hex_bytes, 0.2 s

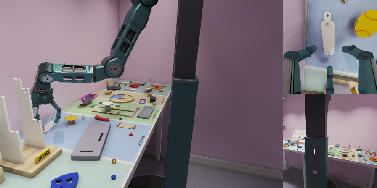R -423 384 776, 1 100 -1, 85 -1 -53, 78, tips 0 -49 153, 40 23 152, -40 23 152. Base. Camera 428, 1 30 95, 100 -3 0

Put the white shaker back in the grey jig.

7FE7E68108268117B29B680086F7997B47D478284C7D4782800800800
